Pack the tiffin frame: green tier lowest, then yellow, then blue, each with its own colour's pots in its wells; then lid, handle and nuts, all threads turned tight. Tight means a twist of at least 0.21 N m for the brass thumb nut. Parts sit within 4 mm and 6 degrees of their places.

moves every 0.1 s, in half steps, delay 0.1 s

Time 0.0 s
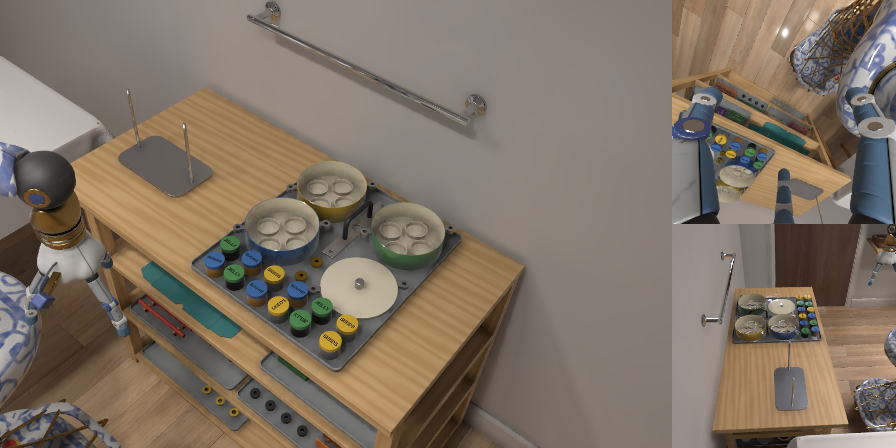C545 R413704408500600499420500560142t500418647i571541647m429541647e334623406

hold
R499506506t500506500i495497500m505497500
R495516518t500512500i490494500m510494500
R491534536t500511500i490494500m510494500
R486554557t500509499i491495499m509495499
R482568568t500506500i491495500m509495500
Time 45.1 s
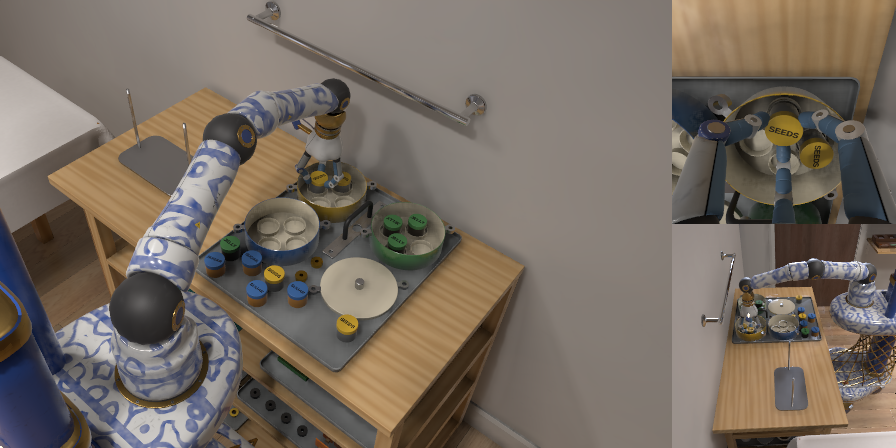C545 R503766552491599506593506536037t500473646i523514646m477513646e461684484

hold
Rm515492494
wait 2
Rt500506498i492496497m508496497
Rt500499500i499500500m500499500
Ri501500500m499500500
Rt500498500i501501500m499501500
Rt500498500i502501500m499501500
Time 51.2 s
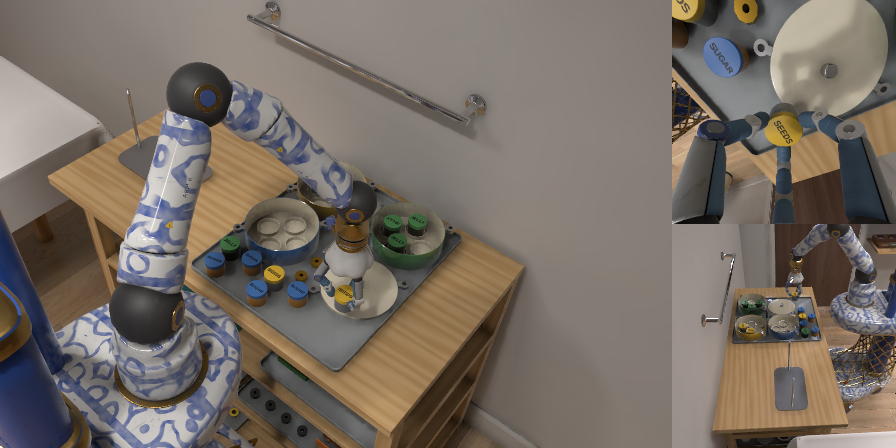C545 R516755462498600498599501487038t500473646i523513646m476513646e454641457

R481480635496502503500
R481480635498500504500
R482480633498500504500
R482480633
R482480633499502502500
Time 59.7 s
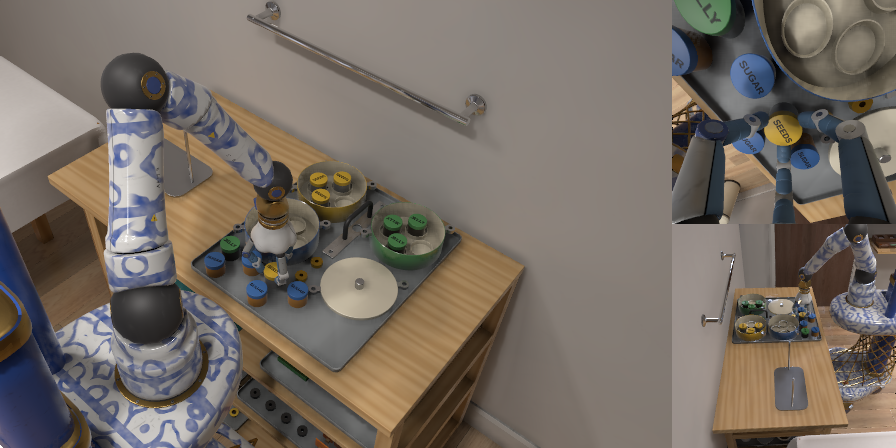C545 R480761476500600500599500489038t500472646i523513645m477513646e431636452

R522432536498472499500
R534458559496456498500
R545482574495450497500
R548496575496450498500
R547500577498450499500
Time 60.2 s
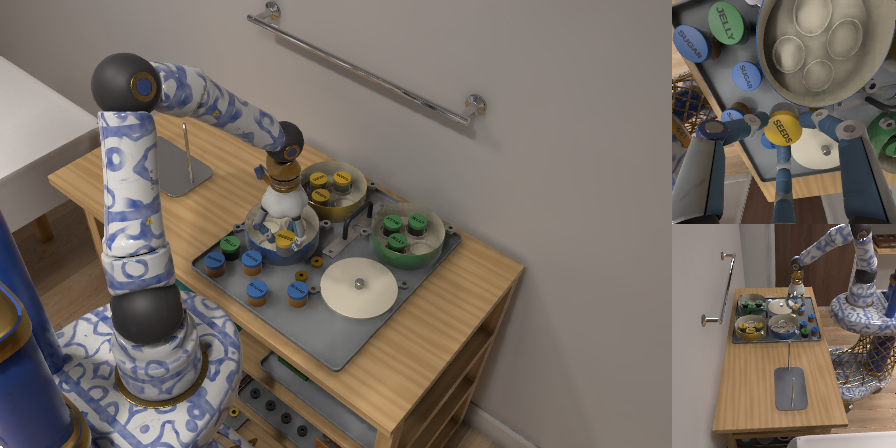C545 R488749490502600497598499522038t500472646i523513645m477513646e433639456

R549500578499448497500
R549500578499448497500
R547500577498448499500e537544545
R549500578496448498500
R549500578496450498500
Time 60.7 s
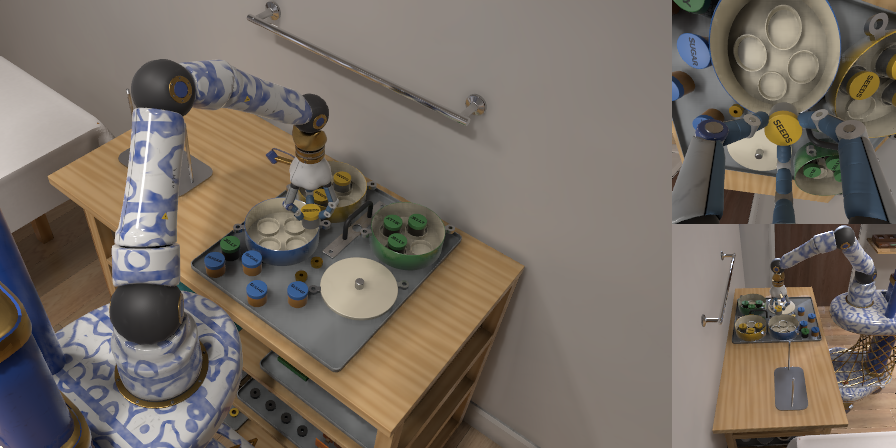C545 R500749510504600496576500564038t500472646i523513645m477513646e443650469

R547500577498450499500
R547500577498448499500
R547502577498448499500
R547510574497450501500
R540532562497452501500
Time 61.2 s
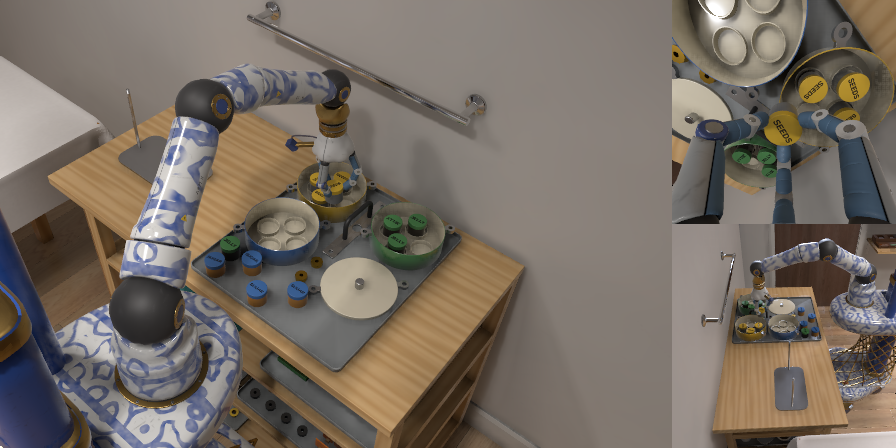C545 R513749531506600494539503592038t500472646i523513645m477513646e459667478

R528554546498460499500
R515556526499476497500
R506546510
R501524503
R500508500502500501500
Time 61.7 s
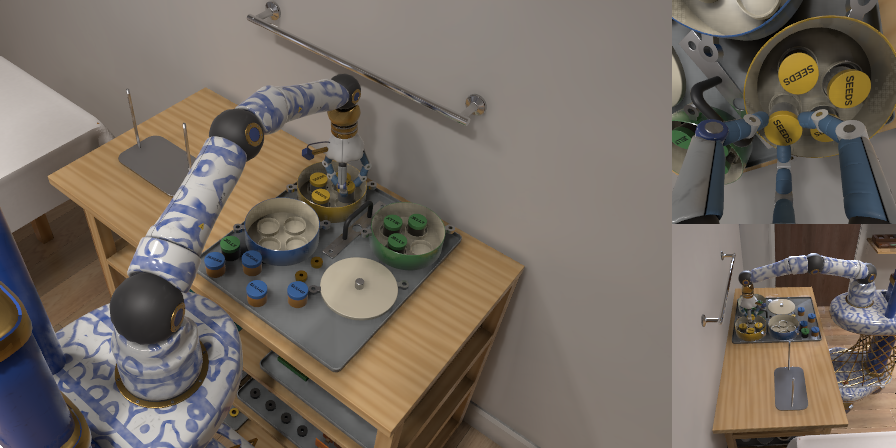C545 R518761539508599493516506599038t500472646i523513645m477513646e465680481

hold
hold
hold
R498502499
R500508500
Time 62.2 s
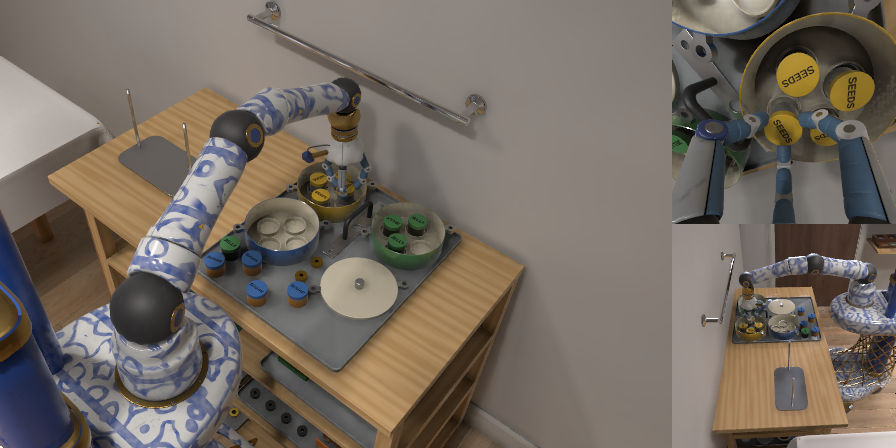C545 R518762539507600494516505599038t500472646i523513645m477513646e465680481

R500514500
R501516498
R499514497
R501510498
R500504500
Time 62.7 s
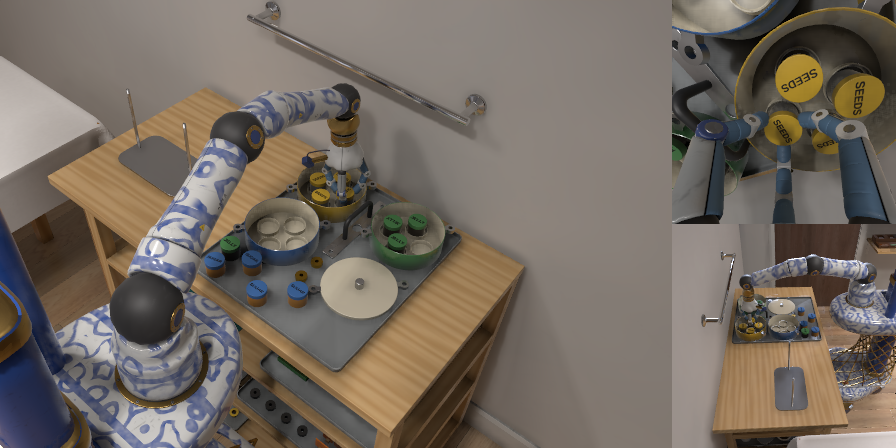C545 R518765539507600493516505599038t500472646i523513645m477513646e465681481

Ri487494495
hold
hold
R500500500t500505499i493497498m507496498
Rt500499500i500499500m501500500
Ri501500500m499500500
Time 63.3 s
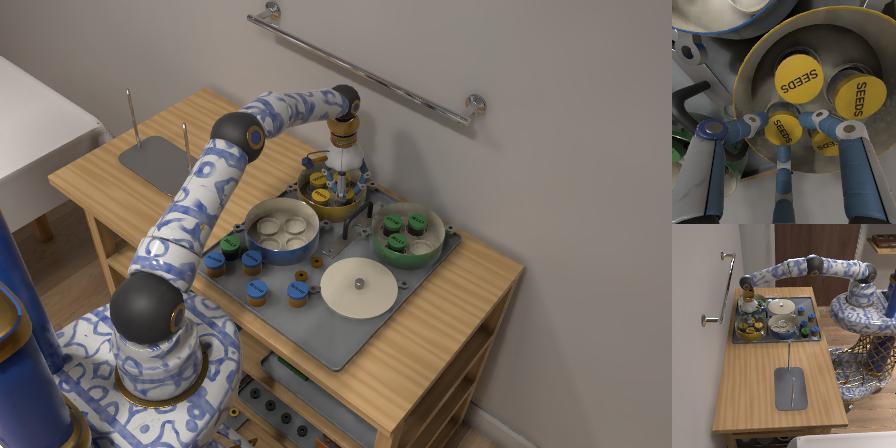C545 R518766539507600494516505599039t500472646i523514646m476513646e465681481

Rt500499500i502501500m499501500
Rt500498500m498501500
Rt500497500i502501500m498502500
Ri502501500
Ri503502500m498502500
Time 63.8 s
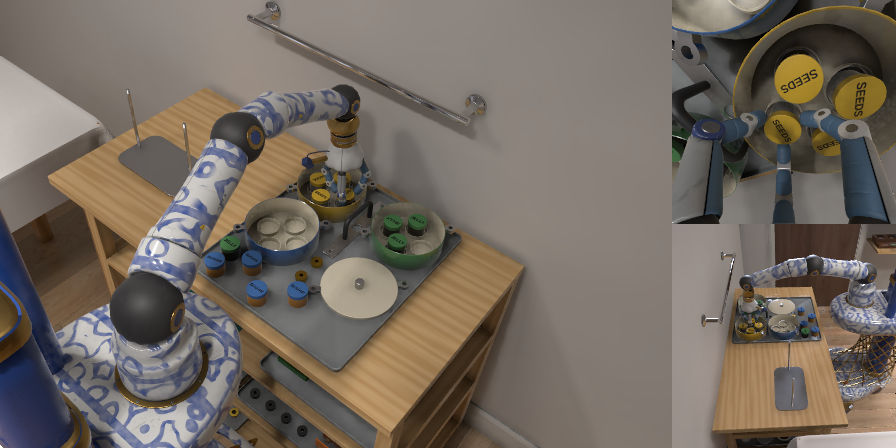C545 R518766539507600494516505599045t500468646i526515646m474515646e465681481

Rt500499500m498501500
Rm498501500
R500492500t500499500i501501500
R501478498
R497460489e485472494
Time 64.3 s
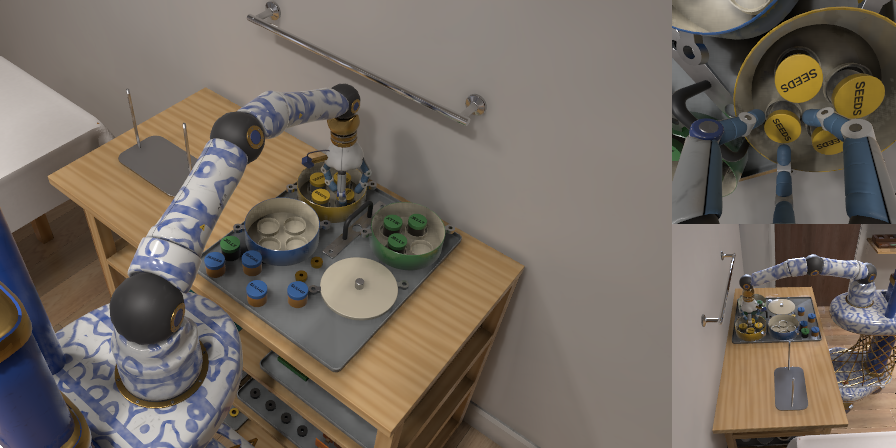C545 R518764539508600494516505599050t500467646i528516646m471517646e465680481

R491440475
R482444452502500501500
R473466422503500504500
R463490399
R458502387501500503500
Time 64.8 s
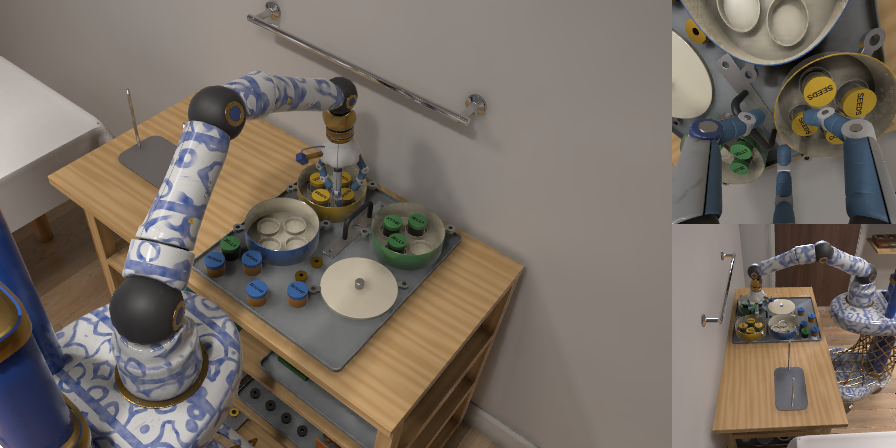C545 R513754524506600496516503599050t500467646i528517646m471517646e456659473

R457506384500502504500e466424448
R460508384500502504500e474434447
R460510384500502504500e480440444
R460510384500500504500e487446439
R459508385502500505500e491450436
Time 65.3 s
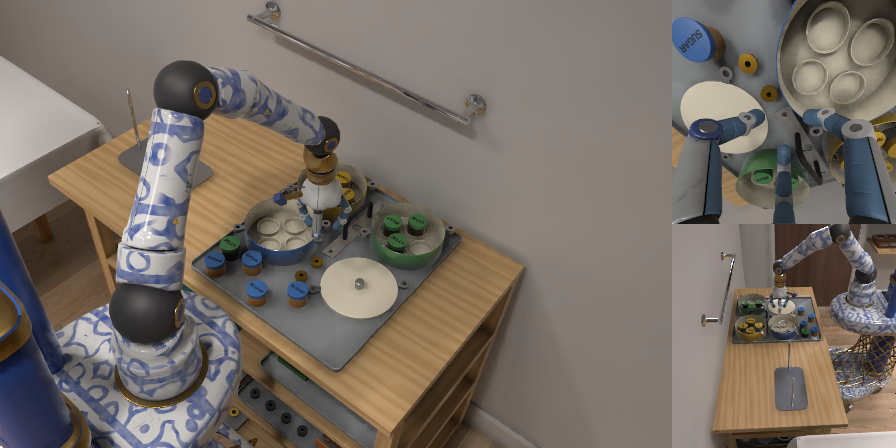C545 R502756493503600498516501599050t500467646i528517646m471517646e449641457

R459508385
R461510394500502504500
R467512408500502504500
R478518434
R489524465
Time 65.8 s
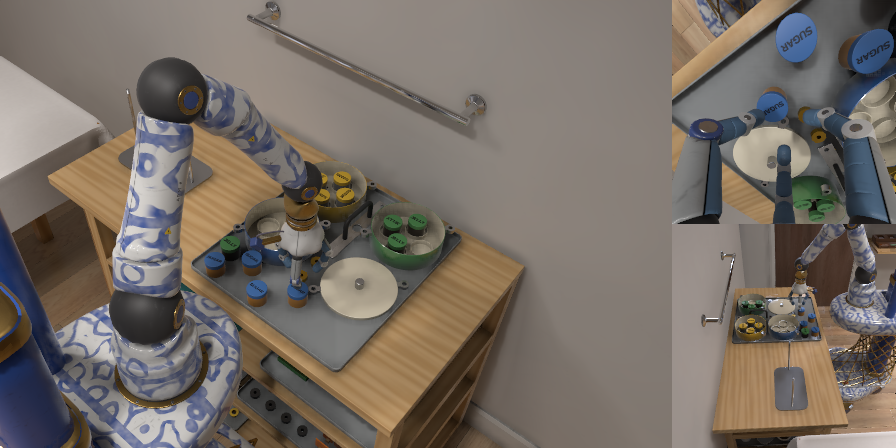C545 R493759467501600501517499599050t500467646i528517646m471517646e449632443

R496522486
R499512497
hold
hold
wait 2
R500508500
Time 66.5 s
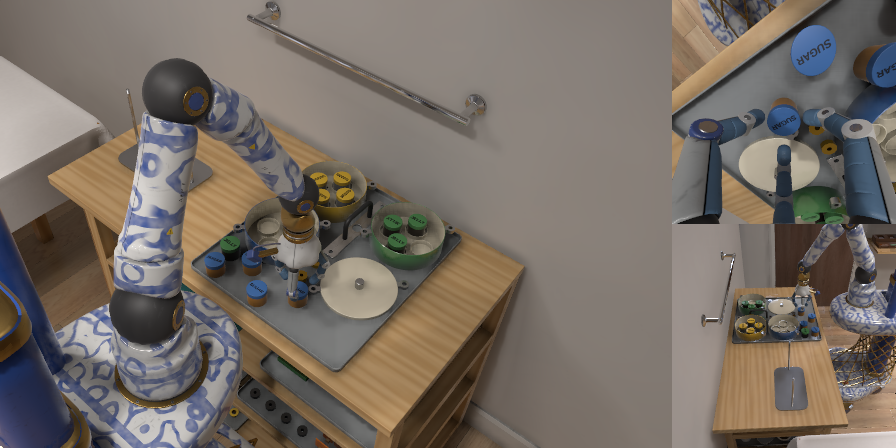C545 R492762466500600500517500599050t500467646i528517646m471517646e450633444

R500518500
R502522501501500503500
R500520500
R500512500
hold
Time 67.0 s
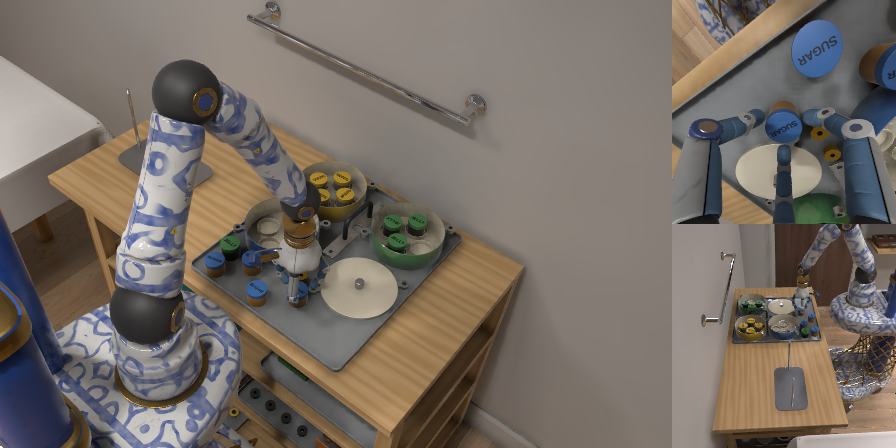C545 R492766466499600500517500599050t500467646i528517646m471517646e454635447

hold
hold
R500500500t500504500i496498500m504497500
Rt500510500i492495500m509495500
Rt500501500i498498500m503498499
Rt500506499i492495498m508495497
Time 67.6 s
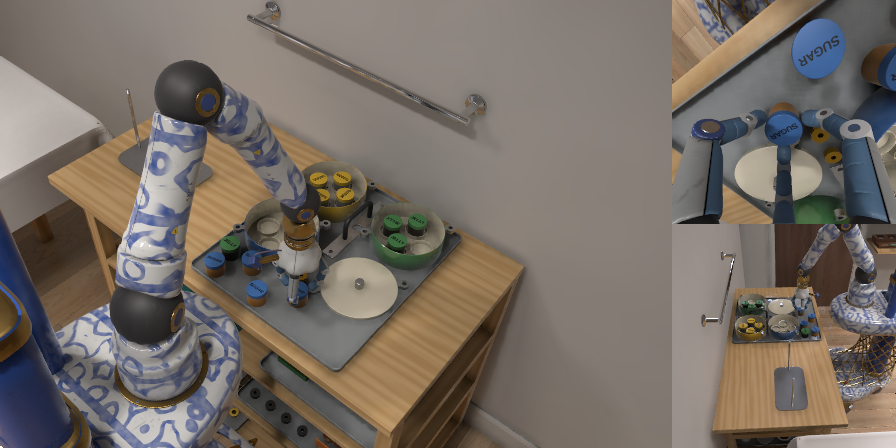C545 R492767466499600500517500598040t500472646i525514646m476514647e454635447

Rt500509496i488493494m513493494
Rt500512496i486492494m514492494
R500490500
R501474503
R500456518498500499500
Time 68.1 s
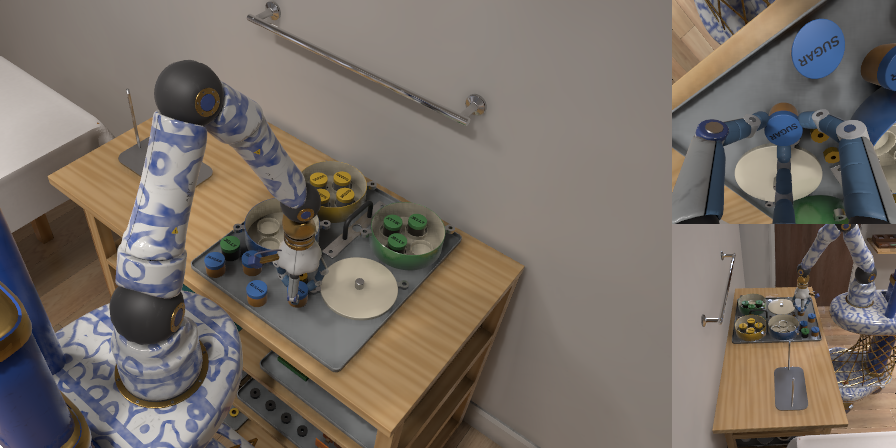C545 R492765466499600500517500599038t500473646i523513645m477513646e452634446

R497440544497500496500
R495438570496498495500
R493448589496498495500e460508524
R494458601494500494500
R492462604495498493500
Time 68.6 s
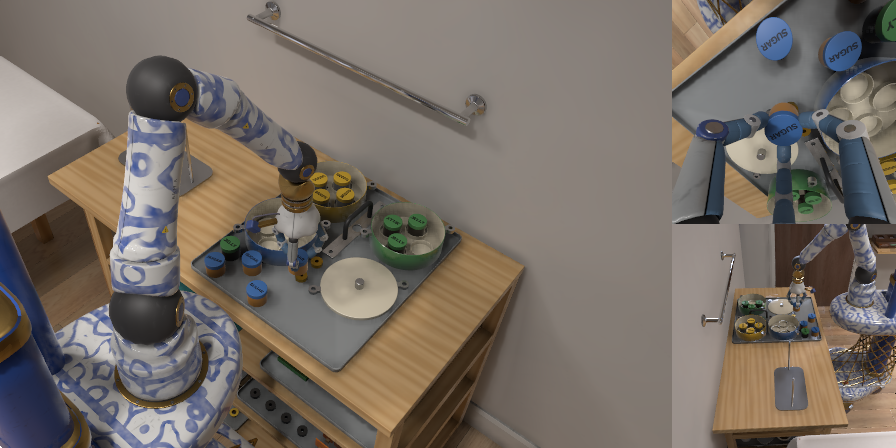C545 R491751482503600497517503599038t500473646i523513645m477513646e442634448

R493472598497498494500
R494490585497498496500
R497522562497500496500
R498560533
R501574512501500498500
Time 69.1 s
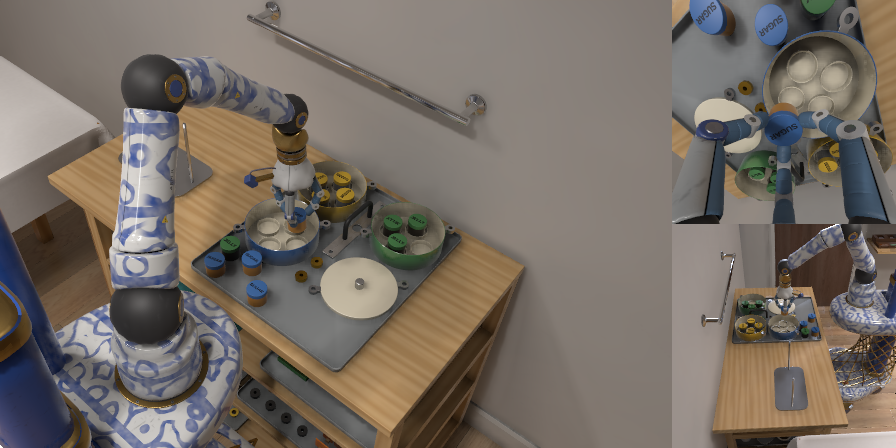C545 R490750504507599493516506599038t500473646i523513645m477513646e440642461

R499560502501498498500
R499536497
hold
hold
hold
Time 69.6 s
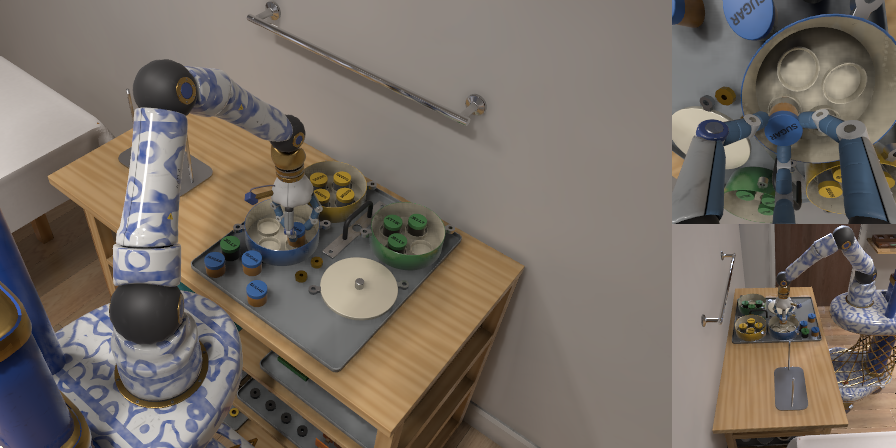C545 R490761504508599493515506599038t500473646i523513645m477513646e441646465

hold
R500500500
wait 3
R500502500
R500508500
R500514500
R500518500
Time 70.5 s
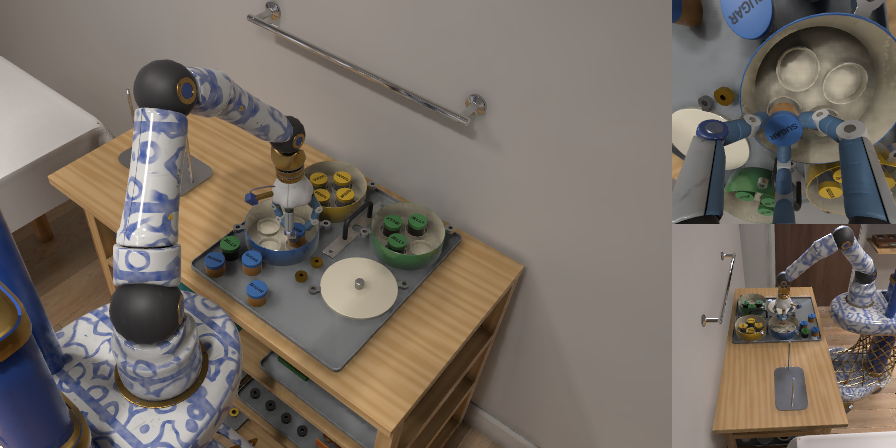C545 R490763504508599493515506599038t500473646i523513645m477513646e441647466

R500516500
R502512501
hold
hold
hold
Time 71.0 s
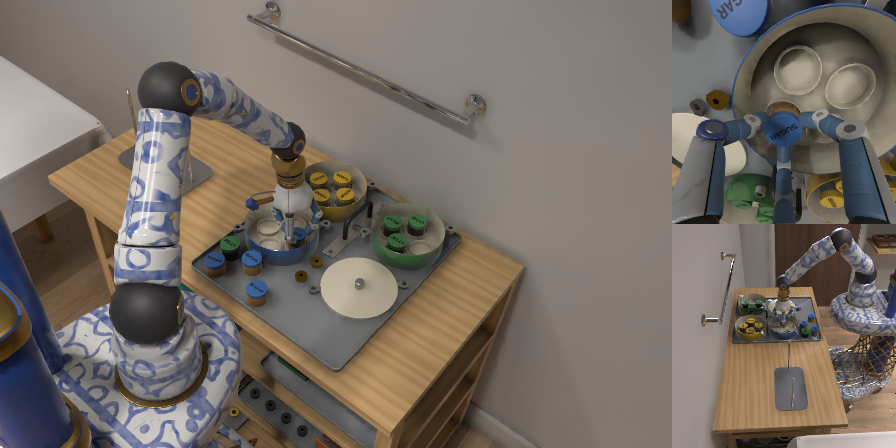C545 R490766504508599493515506599038t500473646i523513645m477513646e442648467

Rt500508497i491495496m510494496
Rt500503499i497498499m503498499
Rt500499500i501500500m499500500
Rt500499500i501501500m499501500
Rt500498500i501501500m499501500
Rt500498500i502501500m498501500
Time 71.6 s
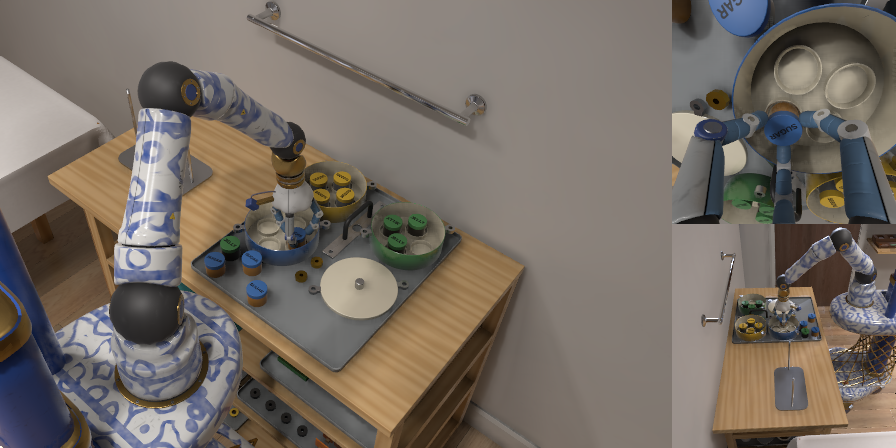C545 R490766504508599493515506599042t500470646i525514646m475514646e442648467

Rt500497500i502501500m498501500
Rt500498500
Ri502501500m498501500
Rt500499500m498502500
R501498498i502501501
R499484497i502501501m498501501
R497466494
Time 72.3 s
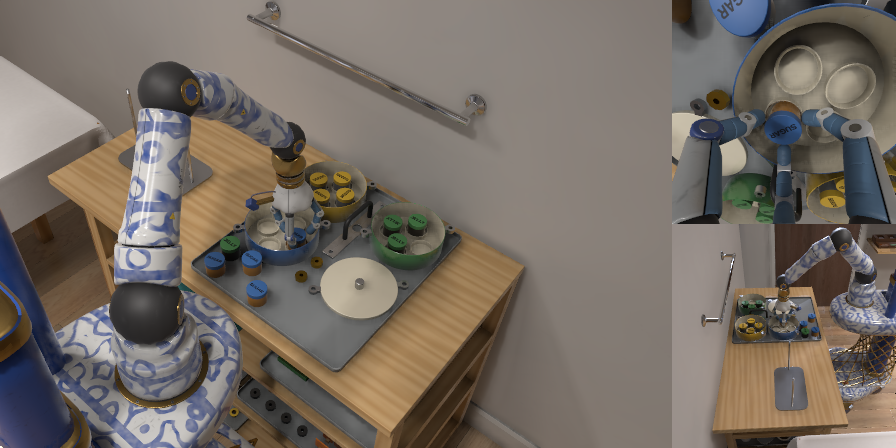C545 R490764504508599493515506599050t500467646i528516646m472517646e442647466

R488456476502500501500t500499500e483468468
R477456454503500504500
R464476427502500505500
R456500409503498506500
R452510402503498506500
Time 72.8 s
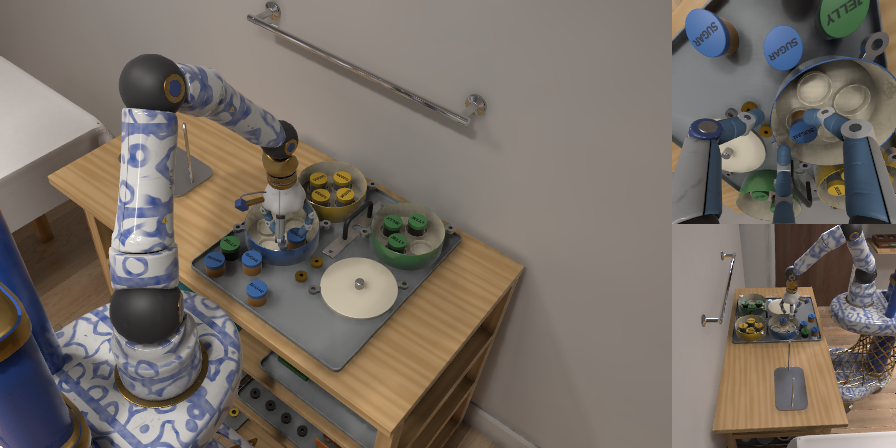C545 R483757490505600496514503599051t500466646i529517647m471517647e439636453

R452512402503498506500
R455512406503498506500
R459512415503498506500
R472512442
R485514469
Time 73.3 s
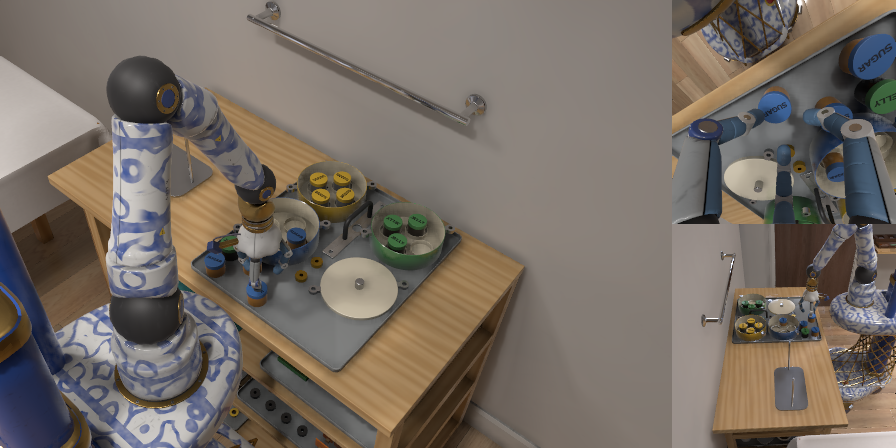C545 R472760467501600500512500599051t500466646i529517647m471517647e440628438

R495510488499500502500
hold
hold
hold
hold
R500508500
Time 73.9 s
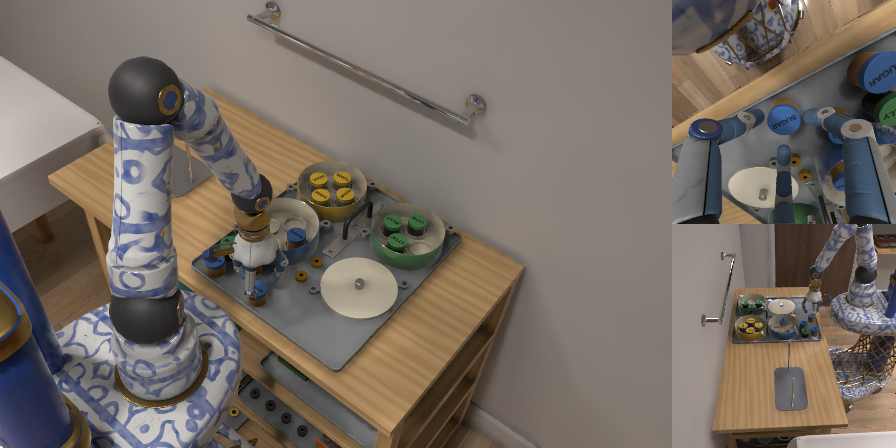C545 R471762465500600500512500599051t500466646i529517647m471517647e441628438

R498518499
R498524499
R498520499
R500512500
hold
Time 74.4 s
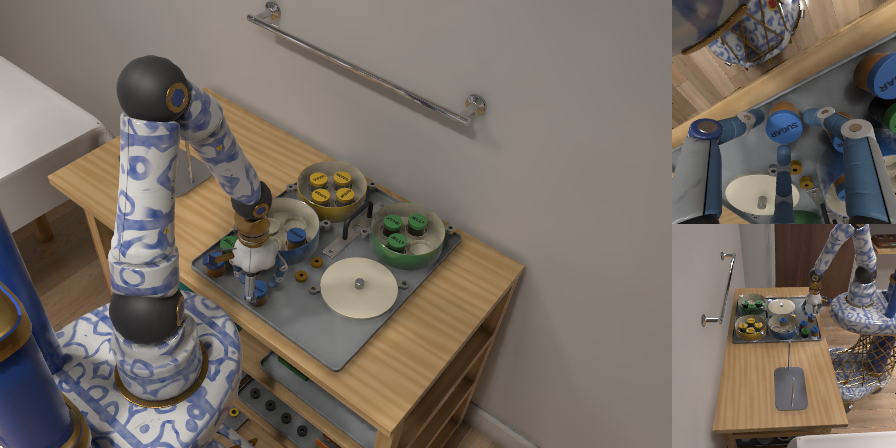C545 R471766465500600500512500599051t500466646i529517647m471517647e443630442

hold
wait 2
Rt500502500i498499500m503498499
Rt500507500i493496500m508496499
Rt500503501i499499500m502499500
Rt500504499i494497498m506497498
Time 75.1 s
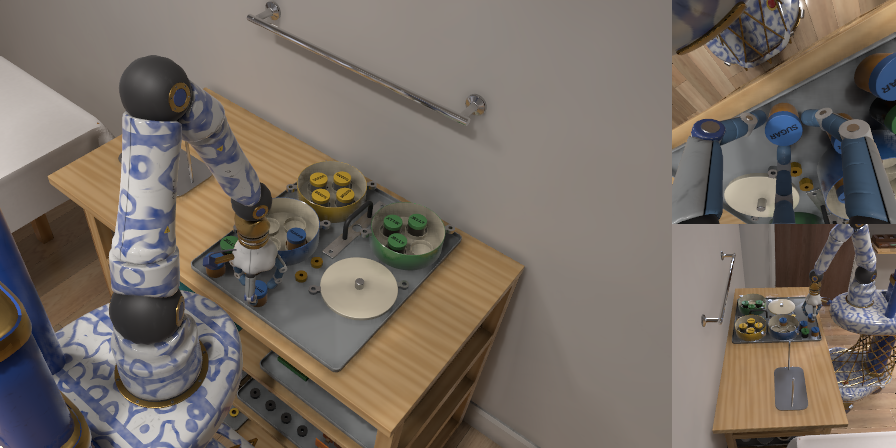C545 R471766465500600500512500599042t500471646i525514647m475514646e443630442

Rt500508497i489494496m511494496
Rt500512496i484491494m516491494
R500498500
R500484500
R501468503
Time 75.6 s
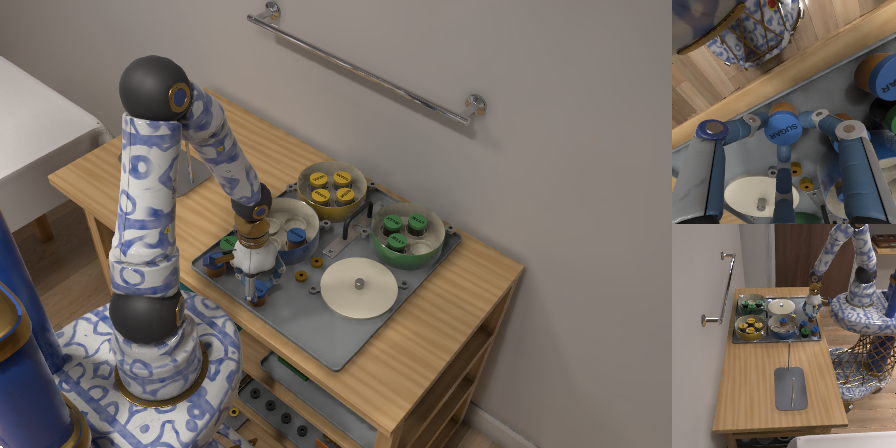C545 R471765465500600500513500599038t500472646i523513646m477513646e443630441

R503452515499494502500e475486471
R505444534496486503500e478490477
R508450561495478504500e487500500
R512458583495472504500
R514462598495470504500
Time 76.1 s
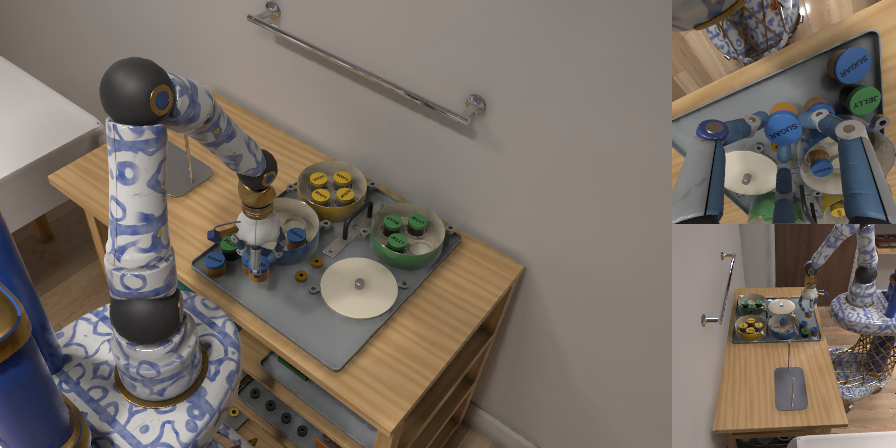C545 R473752478498600497498503600038t500472646i523513646m477513646e438629439

R513462600495470504500
R514462593497470505500
R511470585497472505500
R507494563498478504500
R504522539500484504500
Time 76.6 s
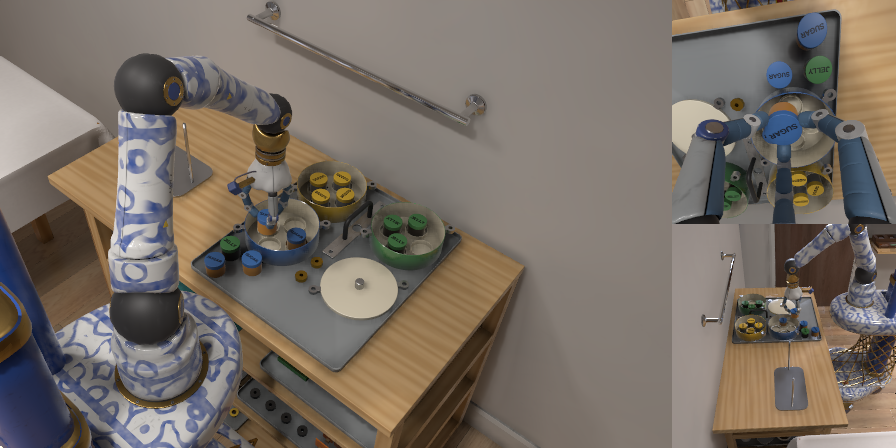C545 R475745501495600492472507596038t500472646i523513646m477513646e440636452

R504554518500486504500
R502576505501488503500
R501568498
R501544498
R500520500
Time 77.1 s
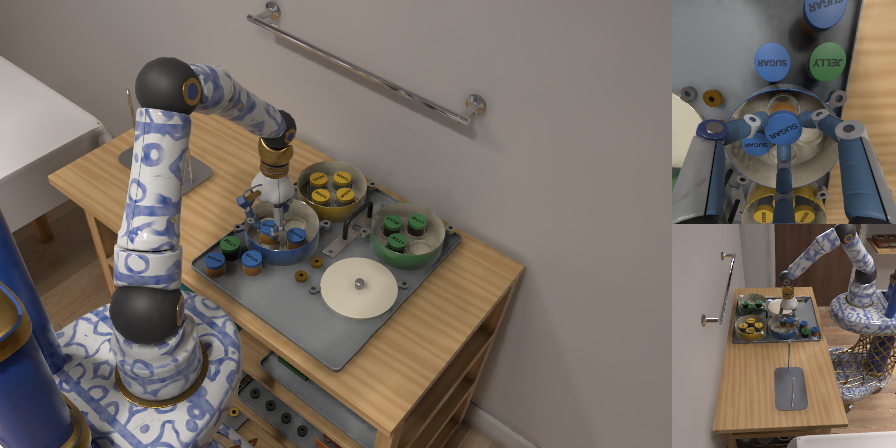C545 R476760503493599491464506593038t500472646i523513646m477513646e444643461

R498506499500500500500
R499500497
hold
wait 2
R500502500m513491494
R500508500
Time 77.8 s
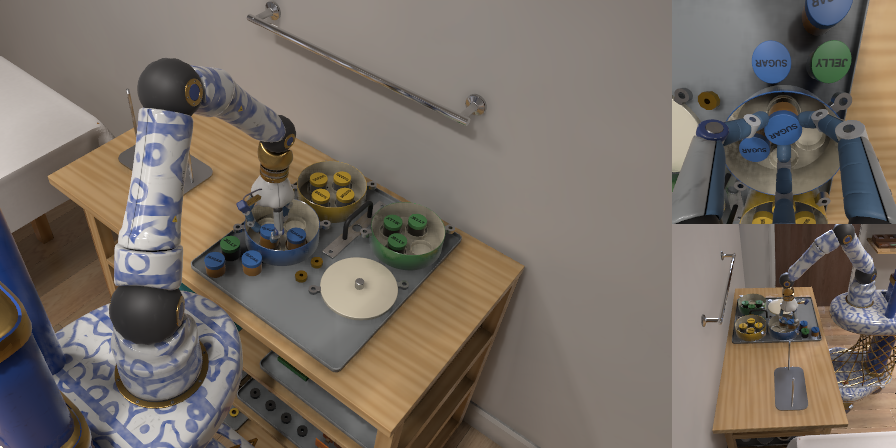C545 R476761503493599491464506593038t500472646i523513646m477513646e444643461

R500514500
R500516500
R499514497e495508509
R499510497
hold
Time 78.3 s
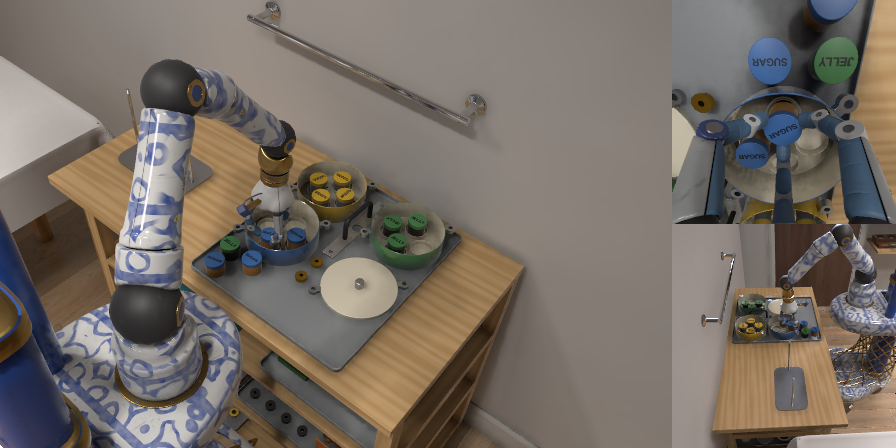C545 R475765502493599491464506593037t500472646i523513646m477512646e444645464

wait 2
R500500500t500505498i493496497m507496497
Rt500499500i499500500m501500500
Ri501500500m499500500
Rt500499500i501501500m499501500
Rt500498500i502501500m498501500
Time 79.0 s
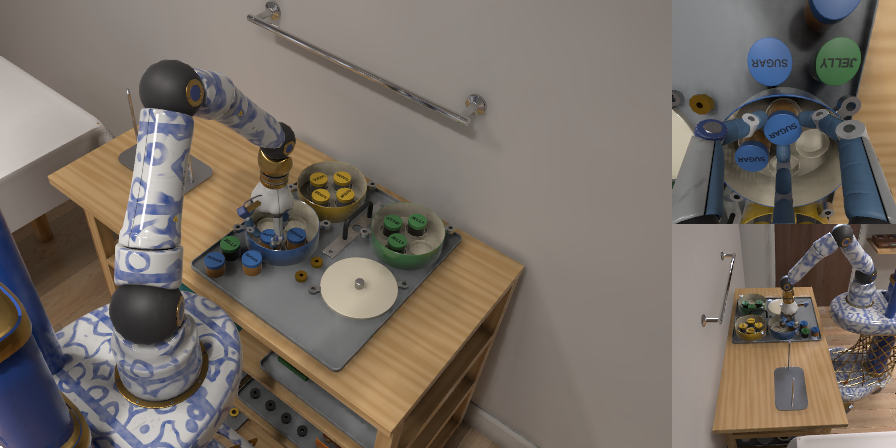C545 R475765502493599491464506593041t500470646i524513646m476513646e444645464

Rt500497500i502502500m498501500
Rt500497500i502502500m497502500
Rt500499500i503502500m497502500
Rt500499500
Ri502501500m498502500
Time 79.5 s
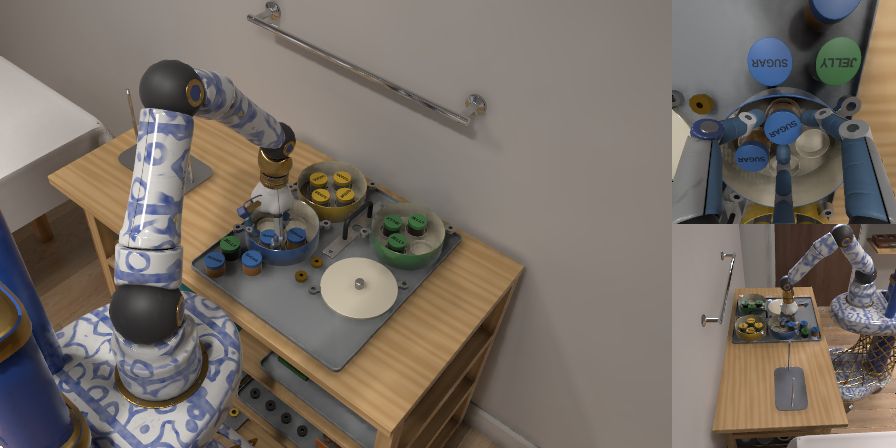C545 R475765502493599491464506593049t500467646i528516646m472515646e444645464

R500492500
R500478500
R491460495501502498500
R478446486501508498500
R459454474502520496500
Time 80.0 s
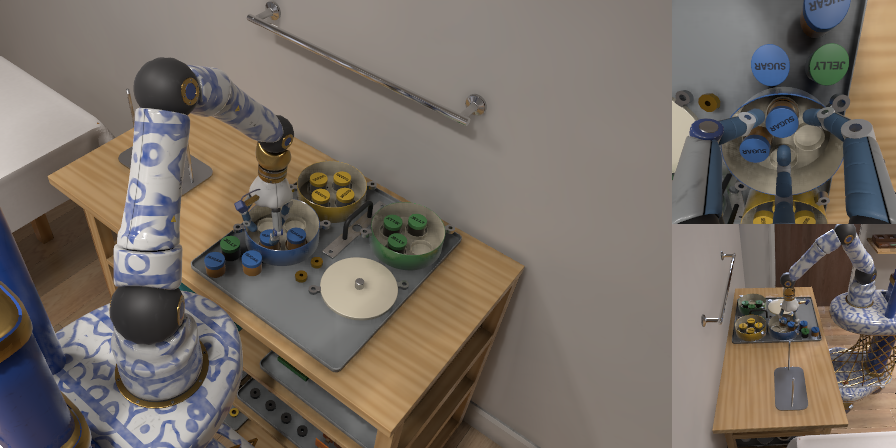C545 R473758501494599492467506594051t500467646i529516646m471517646e441640458

R439480461503534495500
R427504454504542493500
R425516453504544493500
R427520454503544495500
R429520455505542496500e460486470
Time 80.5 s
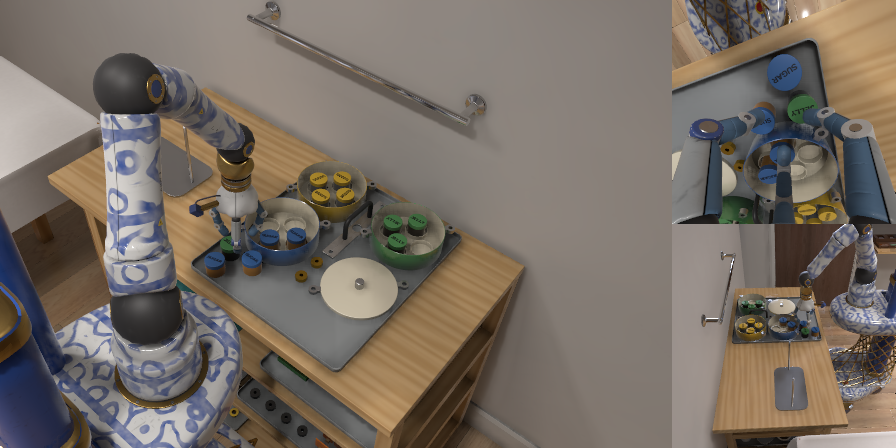C545 R455758490498600497503503600051t500467646i529516646m471517646e431632446

R444518464505536496500
R465518477501522498500
R485514490500512500500
R495506497
hold
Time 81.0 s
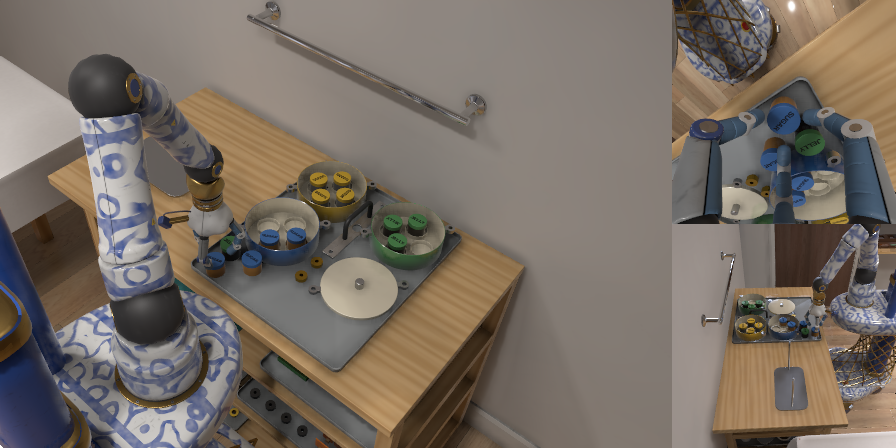C545 R447762484500600500523500597051t500466646i529516646m471517646e426632444

hold
hold
hold
R500510500
R500518500
R500522500
